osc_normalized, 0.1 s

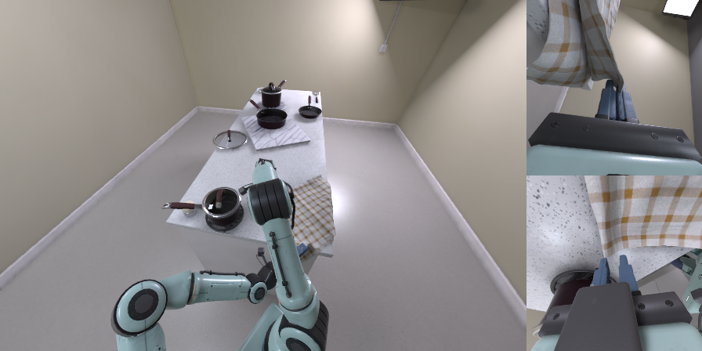R 353 -402 952, 2 21 -98, -99 11 0, 19. L 90 -373 965, -19 -98 -11, -2 -11 99, 5. Camera 10 -61 1623, 48 -54 -69, -75 -67 0

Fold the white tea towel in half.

[-0.032, 0.034, -0.010, 0.000, 0.000, 0.000, 0.60, 0.003, -0.029, 0.065, 0.000, 0.000, 0.000, 1.00]
